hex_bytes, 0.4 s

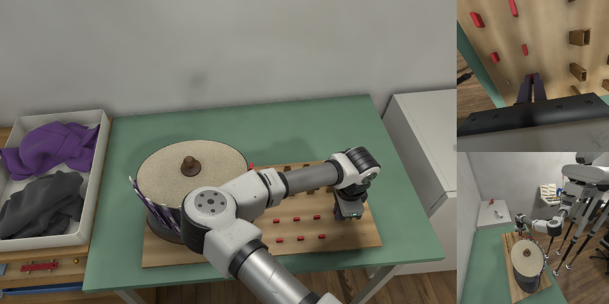R 247 835 418, 0 100 0, -6 0 100, 6. Base. Camera 868, -4 79 61, 100 6 0

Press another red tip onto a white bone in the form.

9AB7BC4A17F8800772FF3800800800
